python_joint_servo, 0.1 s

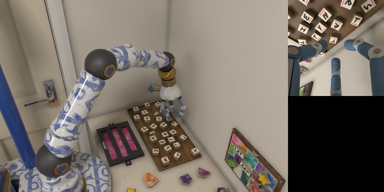R joints -27 33 4 84 -15 61 18, 545 214 136, 13 -16 -98, 94 34 7, 33, tips 0 -25 147, 21 12 147, -22 12 147. Torso joints 498. Camera 203 -620 934, 19 76 -62, 97 -25 -1
arm.servo_j([-0.465, 0.581, 0.064, 1.474, -0.270, 1.068, 0.306])
arm.gripper.move(0.033)
arm.move_thumb(0.000, -0.025, 0.147)
arm.move_index(0.021, 0.012, 0.147)
arm.move_middle(-0.022, 0.012, 0.147)
torso.move(0.498)

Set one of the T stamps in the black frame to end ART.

arm.servo_j([-0.511, 0.689, 0.037, 1.426, -0.280, 1.001, 0.428])
arm.gripper.move(0.034)
arm.move_thumb(0.000, -0.024, 0.146)
arm.move_index(0.022, 0.012, 0.147)
